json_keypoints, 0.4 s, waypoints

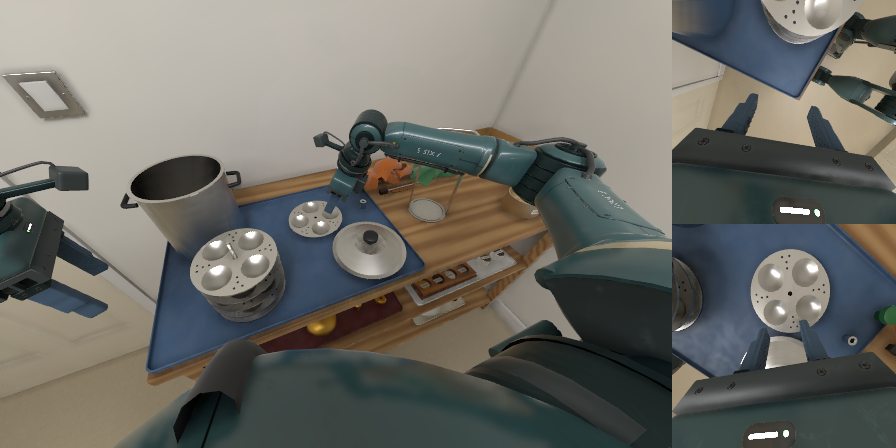R 524 -187 116, 29 24 -93, 76 -64 7, 42. L 382 227 196, 2 -13 -99, -97 -25 2, 70. Base. Camera 105 -30 479, 66 -26 -70, -37 -93 0
{"right": {"points": [488.8, -215.6, 227.7, 499.8, -167.1, 114.2, 547.4, -207.2, 118.8]}, "left": {"points": [379.7, 242.4, 314.5, 338.1, 216.0, 196.3, 425.1, 238.2, 194.8]}, "base": [0.0, 0.0, 0.000]}

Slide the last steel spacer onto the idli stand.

{"right": {"points": [510.6, -287.6, 203.8, 552.4, -243.1, 95.8, 576.2, -300.7, 99.4]}, "left": {"points": [379.0, 244.8, 316.1, 337.2, 218.6, 197.8, 424.2, 240.8, 196.3]}, "base": [-0.1, 0.0, 0.000]}
